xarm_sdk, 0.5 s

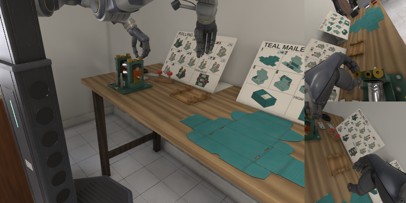R 375 -374 247, 0 0 -100, 94 35 0, 44, tips 15 17 124, 22 76 126, 4 76 126, -13 76 121, -27 78 109. L 441 -23 179, -1 0 -100, -15 99 0, 18, tips 16 -30 124, 24 -63 126, 6 -63 125, -10 -42 56, -22 -41 51. Base. Camera -405 -717 411, 74 54 -41, 59 -81 0
right.set_servo_cartesian([375.1, -373.5, 246.9, 179.9, 0.1, 110.5])
right.set_gripper_position(386)
right.move_thumb(15.0, 17.5, 124.2)
right.move_index(21.5, 76.0, 125.7)
right.move_middle(4.1, 76.1, 125.7)
right.move_ring(-12.7, 76.3, 121.2)
right.move_little(-27.4, 78.3, 109.0)
left.set_servo_cartesian([440.6, -22.9, 178.7, 179.8, -0.3, -171.1])
left.set_gripper_position(158)
left.move_thumb(15.7, -29.7, 124.1)
left.move_index(23.7, -62.6, 125.7)
left.move_middle(6.1, -62.5, 125.0)
left.move_ring(-10.4, -42.1, 56.0)
left.move_little(-21.7, -41.2, 51.0)
base.move(0.0, 0.0, 0.0)

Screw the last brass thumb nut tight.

right.set_servo_cartesian([374.9, -373.6, 247.0, 180.0, 0.1, 110.5])
right.move_thumb(15.2, 17.3, 124.2)
right.move_index(21.5, 76.7, 125.6)
right.move_middle(4.2, 76.2, 125.7)
right.move_little(-27.4, 78.4, 109.0)
left.set_servo_cartesian([440.7, -23.1, 178.0, 180.1, 0.1, -223.3])
left.set_gripper_position(30)
left.move_thumb(16.2, -43.1, 120.3)
left.move_index(22.2, -54.8, 123.4)
left.move_middle(6.0, -56.3, 122.5)
left.move_ring(-10.6, -42.3, 55.6)
left.move_little(-21.2, -41.2, 51.0)
